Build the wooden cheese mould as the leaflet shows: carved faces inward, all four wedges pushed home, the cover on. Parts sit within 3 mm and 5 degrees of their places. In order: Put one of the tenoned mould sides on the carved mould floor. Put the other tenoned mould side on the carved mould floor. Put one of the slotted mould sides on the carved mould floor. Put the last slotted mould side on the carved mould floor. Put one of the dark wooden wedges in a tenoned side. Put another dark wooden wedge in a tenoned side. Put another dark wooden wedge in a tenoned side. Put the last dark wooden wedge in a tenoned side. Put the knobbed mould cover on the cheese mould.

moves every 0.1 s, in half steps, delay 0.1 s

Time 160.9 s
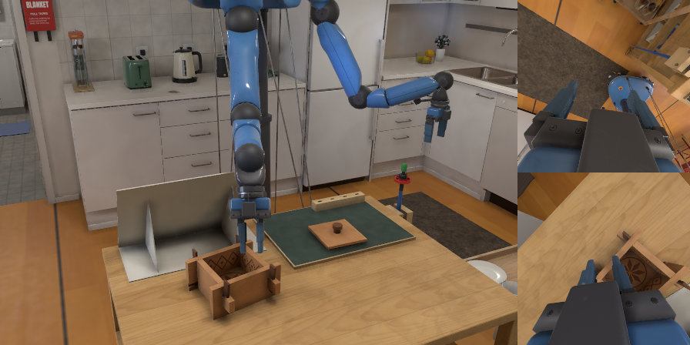C524 R499662498503589455401508509032e498607606 L677658705500600500428500431094e611624731

R495504497500500500500 B487469522
B485465524
B484462526
B485462527
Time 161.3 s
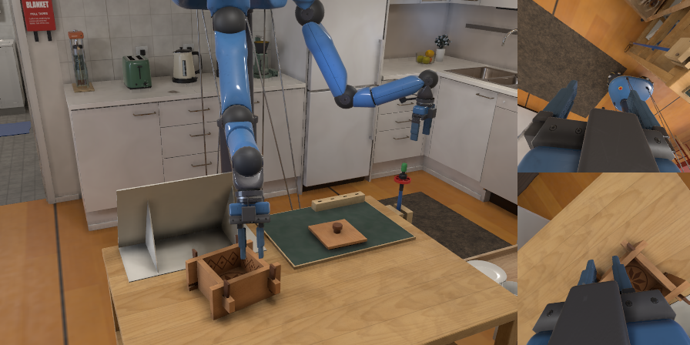C524 R499662491506589456400508503032e492607600 L662657710500600500432500426094e597624731

B486464526
B487468524
B488473520
B491480515
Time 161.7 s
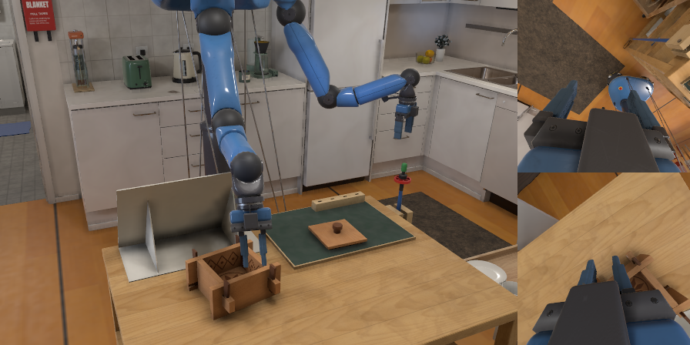C524 R501662484510589456400508495032e486607591 L647658715500600500438500421094e579624731

B495489509
hold
hold
hold
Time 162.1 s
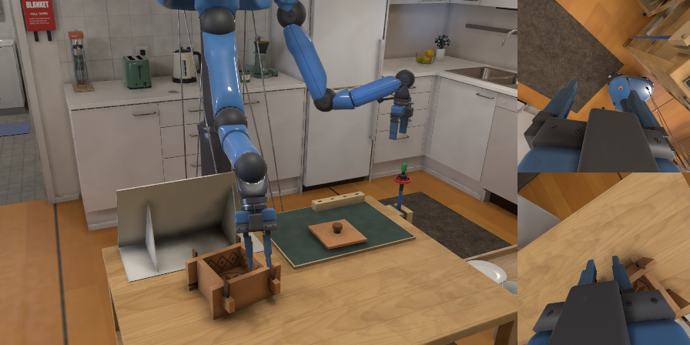C524 R504661483510589456401508492032e481606587 L644659717500600500440500420094e569625730

hold
hold
hold
hold
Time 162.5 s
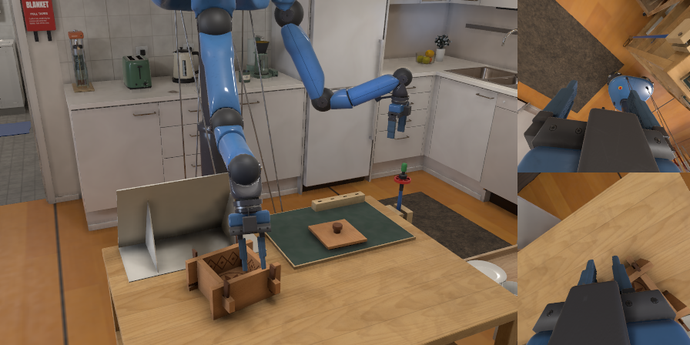C524 R500662482511589457401509493032e481606587 L642657715501600500440501420094e569625730

hold
hold
hold
R484506497
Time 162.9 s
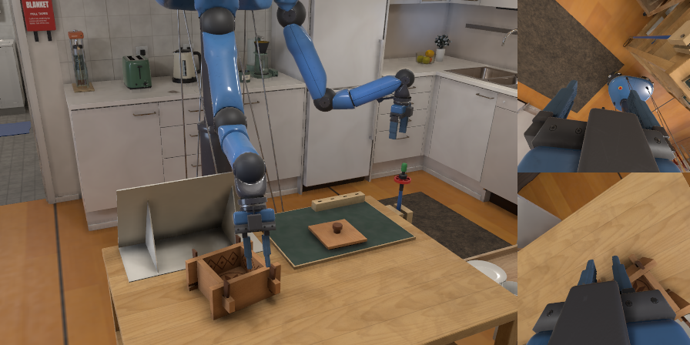C524 R503662483511589456401508492032e482606587 L644659717500600500440500420094e570625730

R472510497499500503500
R464516499500502506500
R458518501499502509500
R462518506499502509500
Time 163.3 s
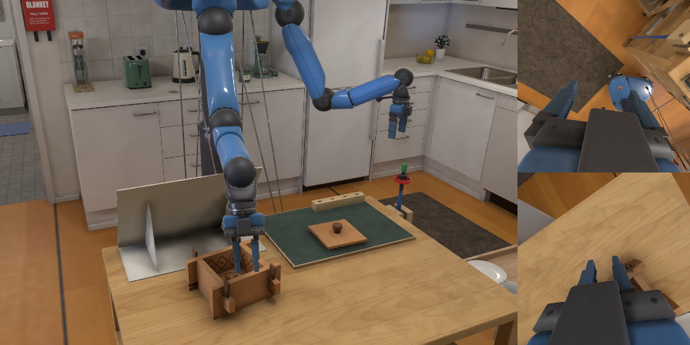C524 R495665482508590456400505493032e480607587 L643658716500600500440500420094e570625730

R469520508501502508500
R478520505502502506500
R489518504
R498510501
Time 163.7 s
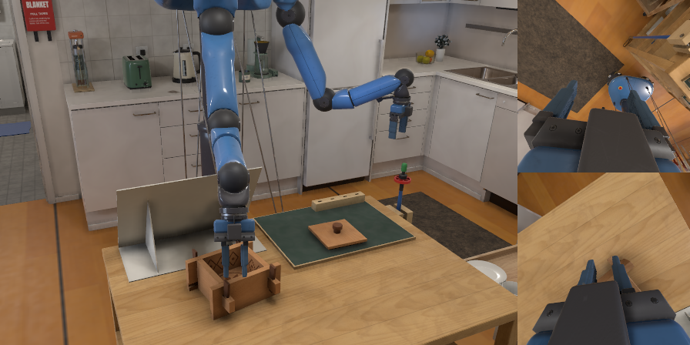C524 R489669483503590457400501495032e477608588 L643658716500600500440500420094e570625730

R503504501
hold
hold
hold
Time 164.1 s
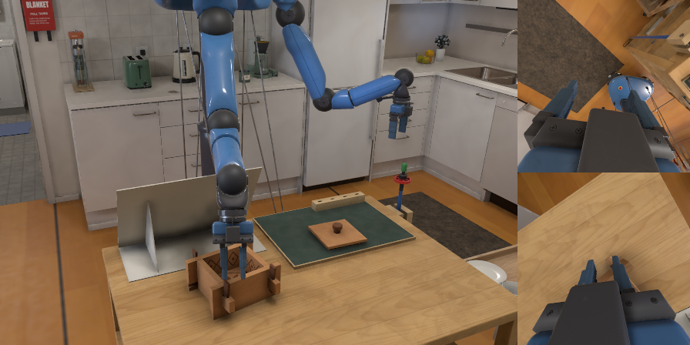C524 R488670483503590457400501495032e477608588 L643658716500600500440500420094e570625730

hold
hold
R503500501
hold
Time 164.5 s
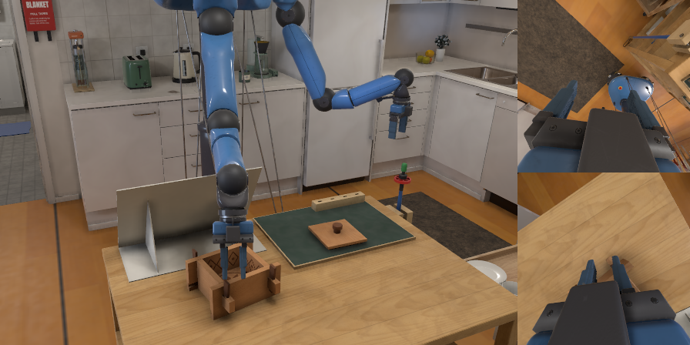C524 R488670483503590457400501495032e477608588 L643658716500600500440500420094e570625730

hold
R496500501
R485500500
R481504500
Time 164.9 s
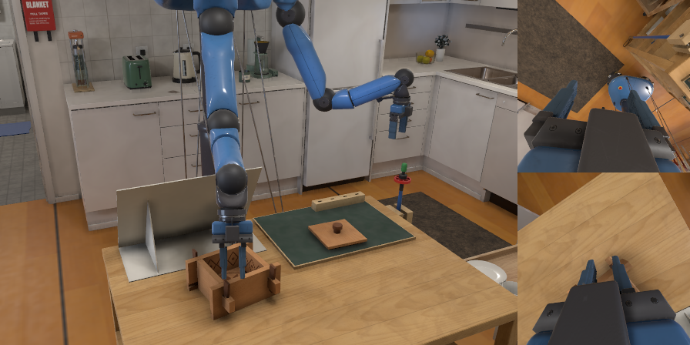C524 R487670483503590457400501495032e477608588 L643658716500600500440500420094e570625730

R481506500
R484506501499500503500
R484506501
R484506501
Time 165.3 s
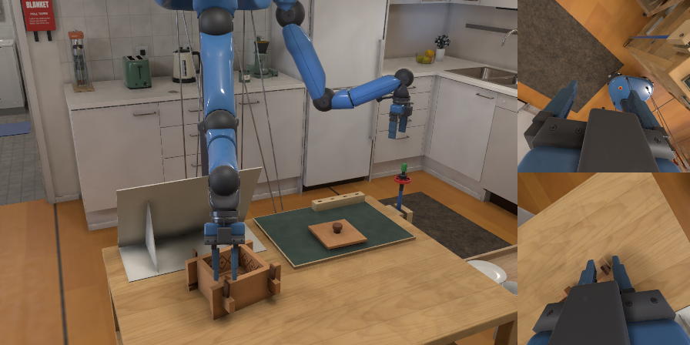C524 R483671483502590456400500495032e475609588 L643658716500600500440500420094e570625730

R485506500
R488508502
R492512501
R496516501
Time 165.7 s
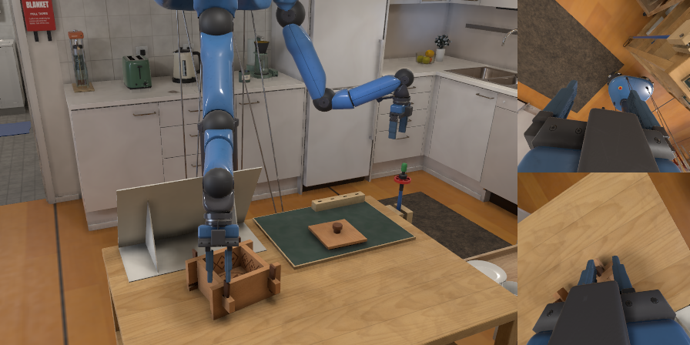C524 R479672483502590456400500495032e473609588 L643658716500600500440500420094e570625730

R500514500
R504508501
hold
hold
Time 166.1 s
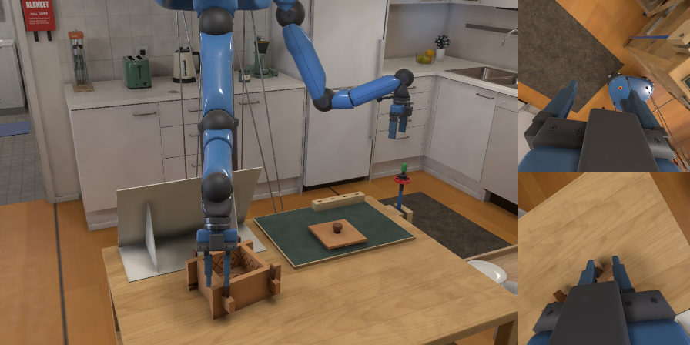C524 R479675483502590456400500495032e473608588 L643658716500600500440500420094e570625730

hold
R503484501
R501468504
R497472516504504499500
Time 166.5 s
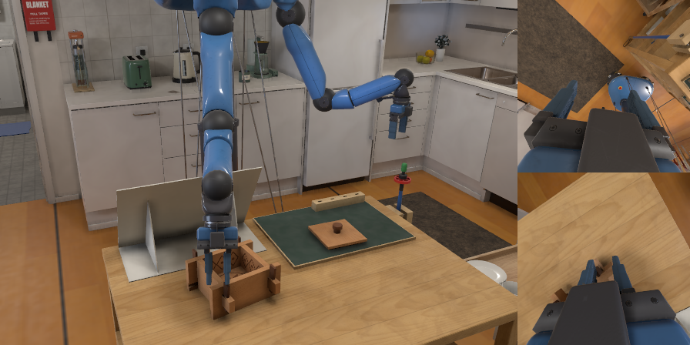C524 R479672483502590456400500495032e473609588 L643658716500600500440500420094e570625730

R489484531508510499500
R479498553515516500500
R471508572518520498500
R465512589522524497500
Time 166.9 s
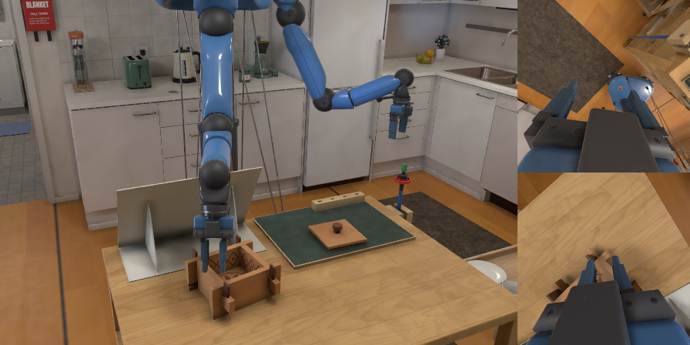C524 R475670492499593463400501504032e472613593 L643658716500600500440500420094e570625730

R463512596524528496500
R467510586522526497500
R473508572520520498500
R481510552516514499500
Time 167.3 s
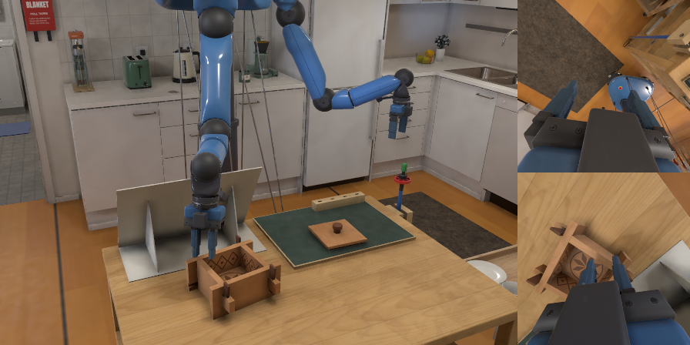C524 R467672511496598479403501523032e469620603 L643658716500600500440500420094e570625730

R489514537511510501500
R493516519506506500500
R498516507
R503510501
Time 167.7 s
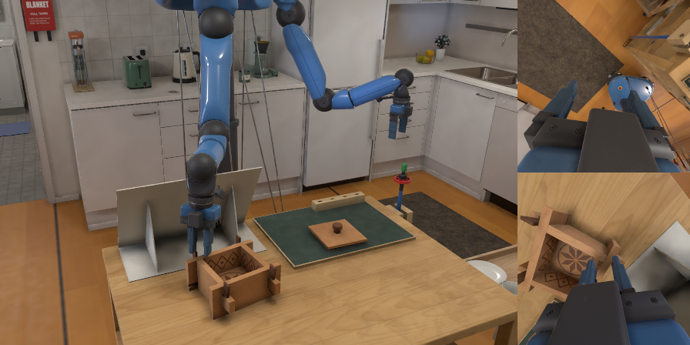C524 R464675518496599487404500529032e468622606 L643658716500600500440500420094e570625730

R505502503
R515490508
R528482516
R548482531
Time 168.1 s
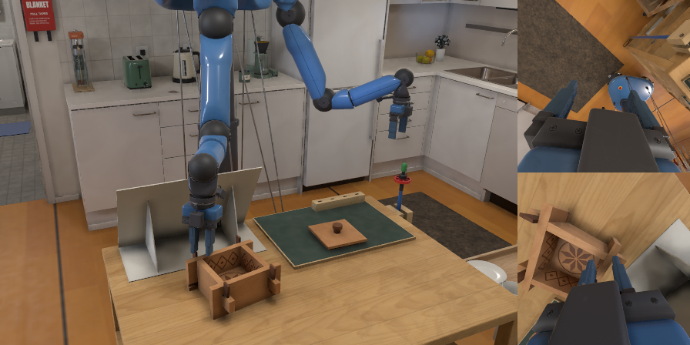C524 R466674519496599487404500529032e469622607 L643658716500600500440500420094e570625730

R565488540
R577496549
R580502552
R571504544
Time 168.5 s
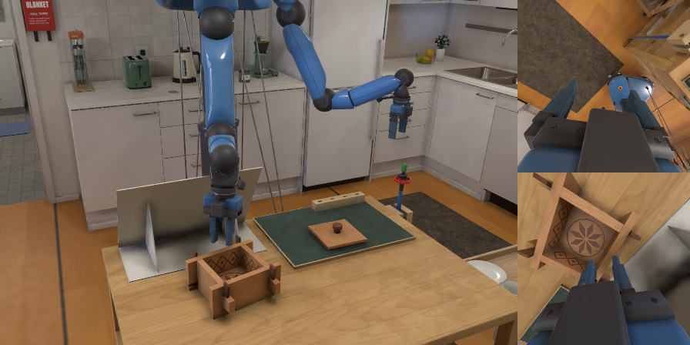C524 R480672528495599486404500529032e473626614 L643658716500600500440500420094e570625730

R560506535
R544508526
R529512518
R516514510
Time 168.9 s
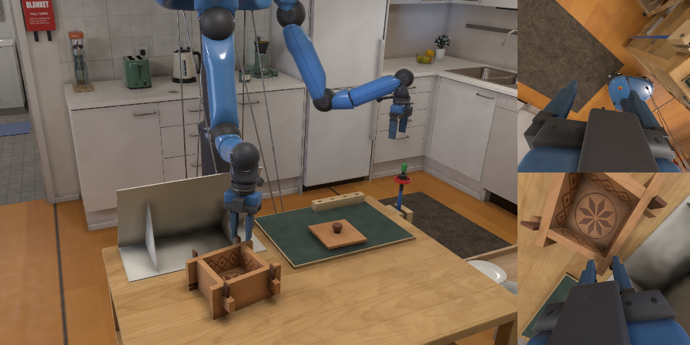C524 R491674536495599487404500529032e476628620 L643658716500600500440500420094e570625730

R507514502
R503508501
hold
hold
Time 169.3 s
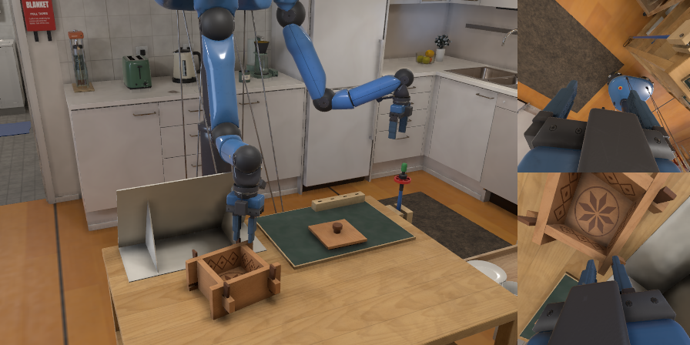C524 R492676537496599487404500529032e476628621 L643658716500600500440500420094e570625730

hold
R506488500500500500522
R511476501
R532474507498498501500
R555480514496496499500
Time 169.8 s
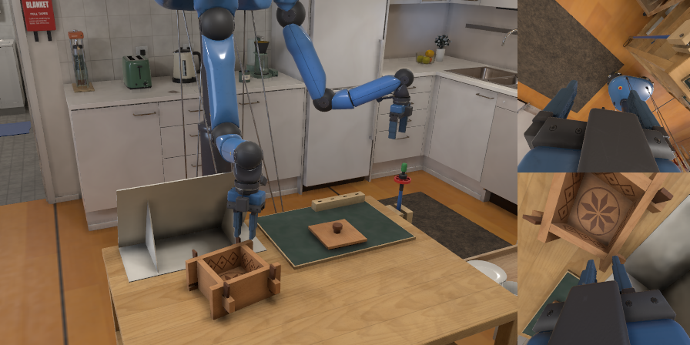C524 R494672537496599486404500529032e476628621 L643658716500600500440500420094e570625730

R578482521492490496500
R597482528486482494500
R607484531480478490500
R608486535481474485500
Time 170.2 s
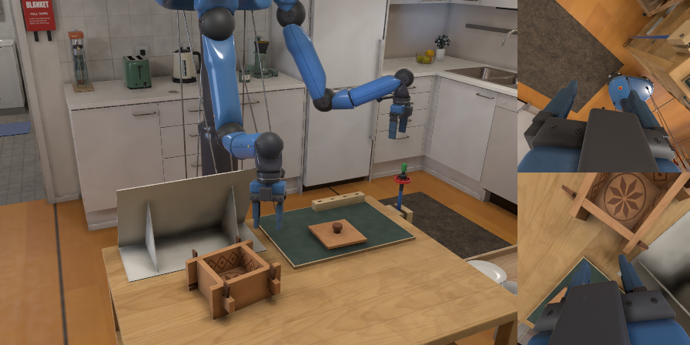C524 R512668542501597478402505519054e479629625 L643658716500600500440500420094e570625730

R608490541485470486500
R608496547489470491500
R606508556492470496500
R602518562494468500500
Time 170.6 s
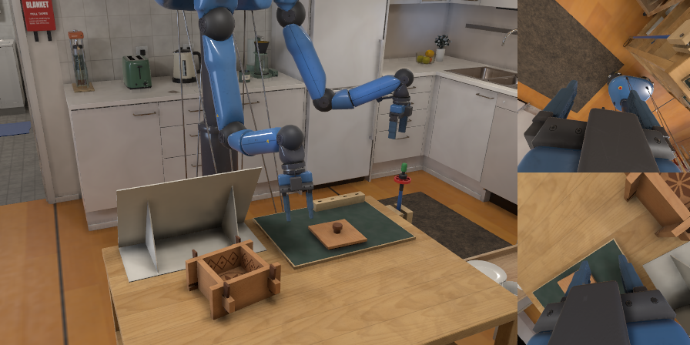C524 R535666552515594469401514496054e481631632 L643658716500600500440500420094e570625730

R595526566494470508500
R588530571494474514500
R577530570492478515500
R565530565491482511500
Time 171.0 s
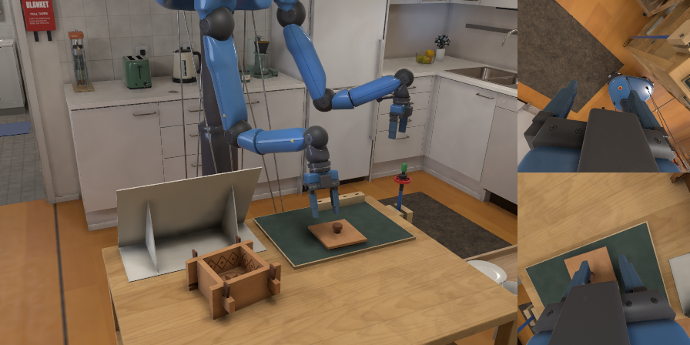C524 R555672567514593468404506474054e486630636 L643658716500600500440500420094e570625730

R551532555492486507500
R537532545494488502500
R521530527498492501500
R509528510500496500500
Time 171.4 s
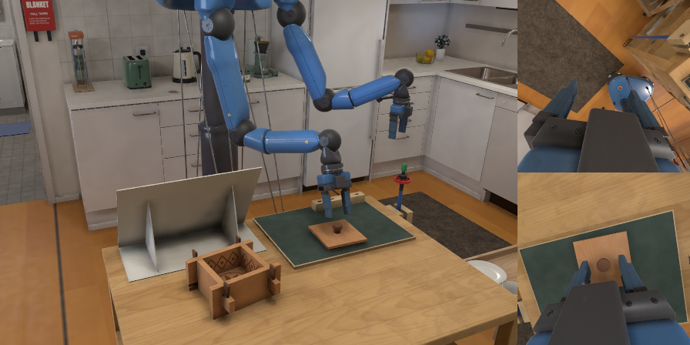C524 R565679578513592464407500464054e488630639 L643658716500600500440500420094e569625730

R504516501
R503506501
hold
hold
R502514499
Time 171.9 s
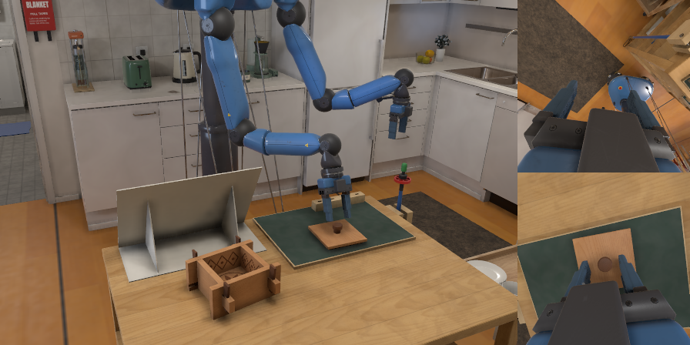C524 R565682579514592464407500463054e488630639 L643658716500600500440500420094e569625730

R502528499
R502536499
R504538499
R504532501
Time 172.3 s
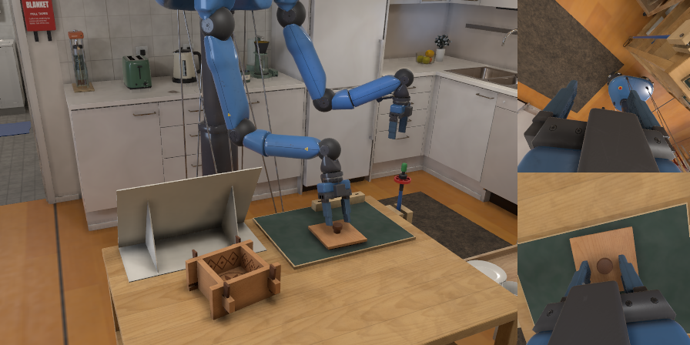C524 R565687579514592464407500464054e488630639 L643658716500600500440500420094e569625730

R503524501
R503514501
hold
hold
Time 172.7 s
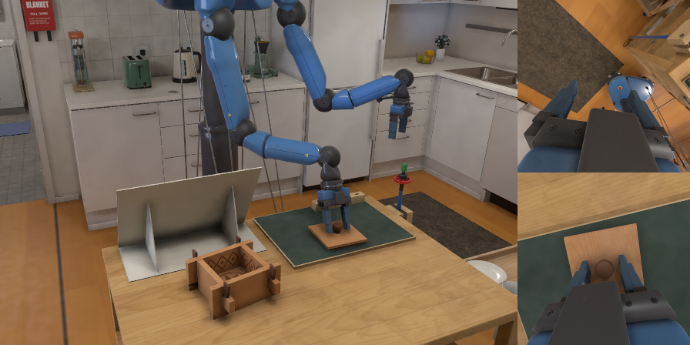C524 R565692579514592464407500464054e488630639 L643658716500600500440500420094e569625730

hold
R500502500500500500460
R502502499500500500460
R503500501500500500460
hold
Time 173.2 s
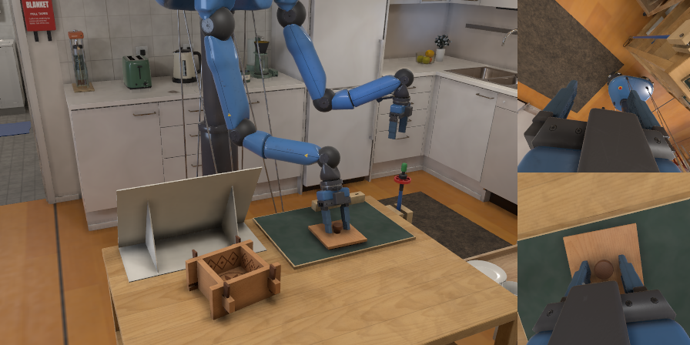C524 R565692579514592464407500463054e488630639 L643658716500600500440500420094e569626730

R503500501500500500460
R502500499500500500463
hold
hold
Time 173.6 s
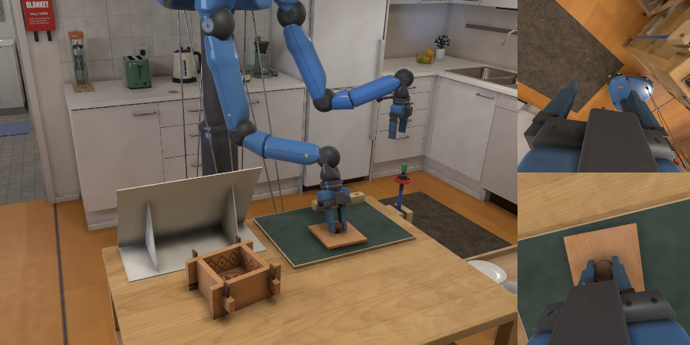C524 R565692579514592464407500463031e488630639 L643658716500600500440500420094e569626730

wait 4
R503484501
R501466497500502500500
R492456482500506500500
R480452464498512501500
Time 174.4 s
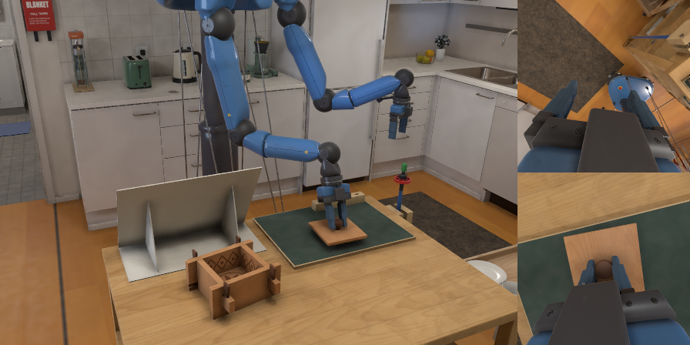C524 R565687578514592464406500465031e488631639 L643658716500600500440500420094e569626730

R465450444499522498500
R450450430499530498500
R440454423501536496500
R433460423501540496500
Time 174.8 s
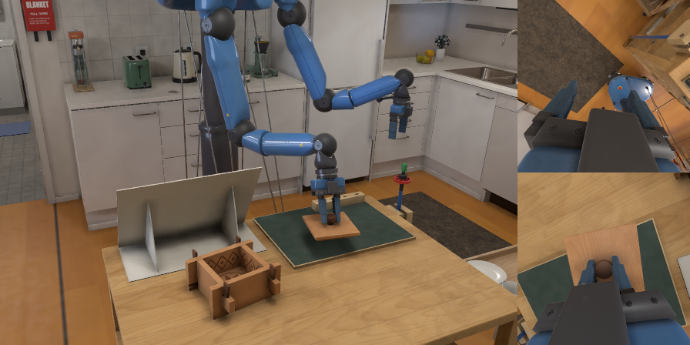C524 R556677565509592462402502483031e488630636 L643658716500600500440500420094e569626730

R430462426499540496500
R427464431499540496500
R425468436499542498500
R423472436497544499500
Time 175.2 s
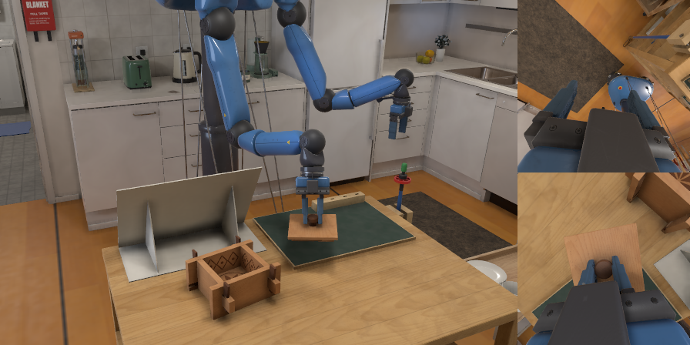C524 R539669548500592461401506514031e487629630 L643658716500600500440500420094e569626730

R419476438497542499500
R414480441497542499500
R413484444498542501500
R411488445499542503500
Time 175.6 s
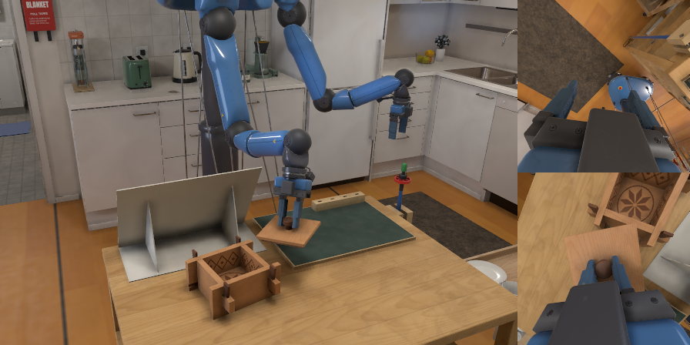C524 R520664534488592462411507545031e486627624 L643658716500600500440500420094e569626730

R411492445497542505500
R410500447497540505500
R415504452499536504500
R420504454499532504500
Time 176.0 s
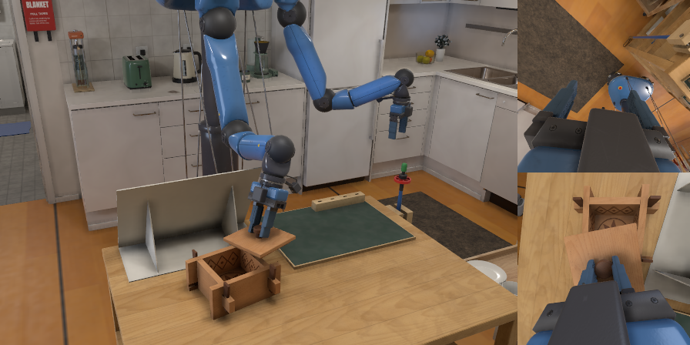C524 R500664522474591467430506571031e484625615 L643658716500600500440500420094e569626730

R433506461497526505500
R448510470499518503500
R470514484498512501500
R486516494498506501500
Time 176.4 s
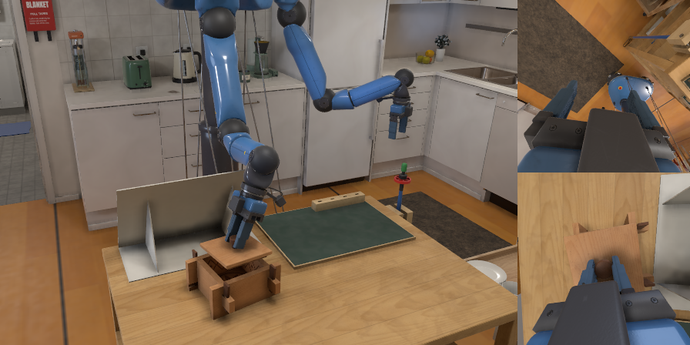C524 R486666513467590472443505582031e482621606 L643658716500600500440500420094e569626730

R497510499
R503502501
hold
hold
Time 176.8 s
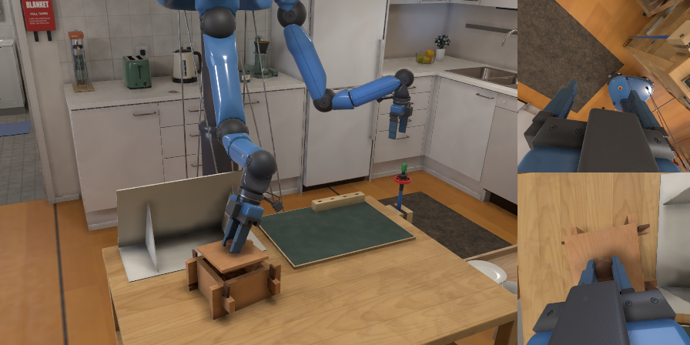C524 R484668513466590472445505583031e482621606 L643658716500600500440500420094e569626730

R503504501
R503512501
R503516501
R503516503
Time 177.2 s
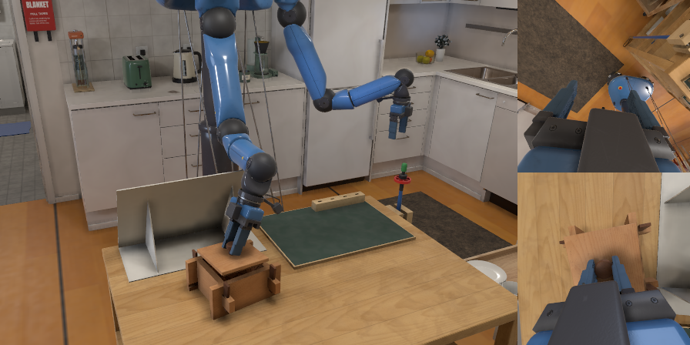C524 R484670513466590472445505583031e482621606 L643658716500600500440500420094e569626730

R502510506
R503504510
R502500508502500499500
R502502506504500499500
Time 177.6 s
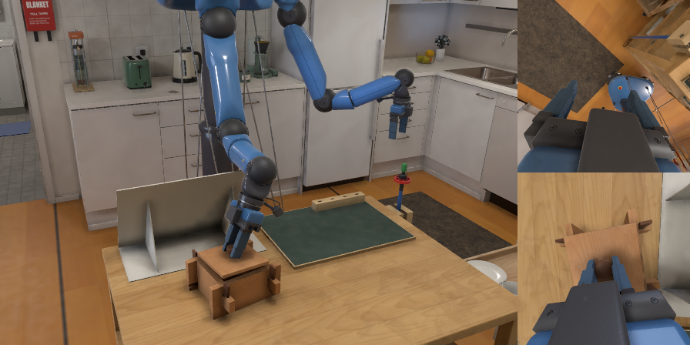C524 R485673514466590472445505583031e482621607 L643658716500600500440500420094e569626730

R503504501504500499500
R502504499506500498500
R501504497506500498500
R500504500504500501500
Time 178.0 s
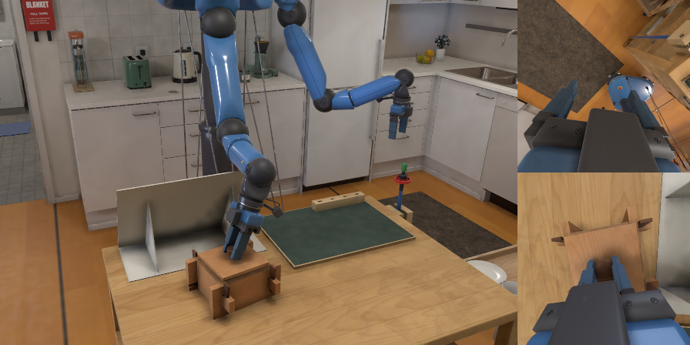C524 R485674514468591476445502583031e482620605 L643658716500600500440500420094e569626730

R501504502504500501500
R503502501
hold
hold
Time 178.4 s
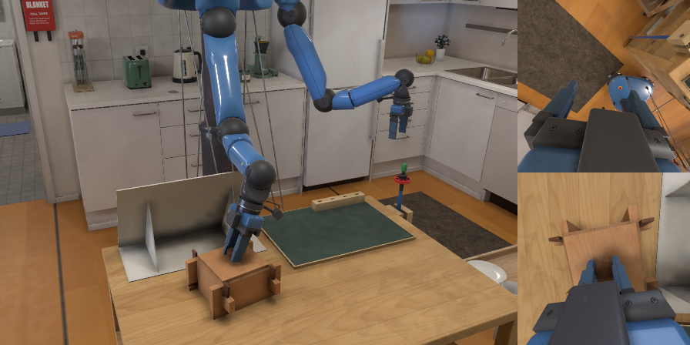C524 R485675514468592478445500583031e482619603 L643658716500600500440500420094e569626730

R500500500500500500519
hold
hold
hold
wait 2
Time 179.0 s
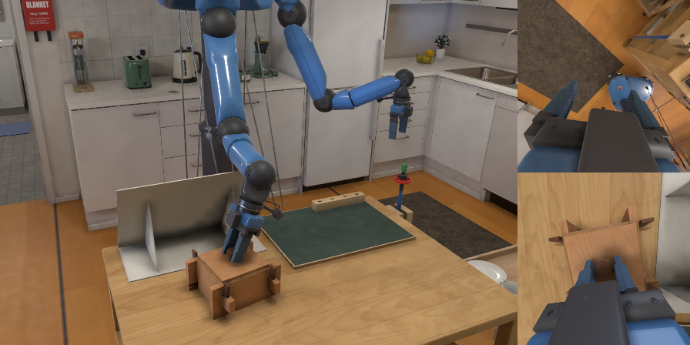C524 R485675514468592478445500583045e482619603 L644658716500600500440500420094e569626730

hold
hold
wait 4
R501480502
R499460504499500498500
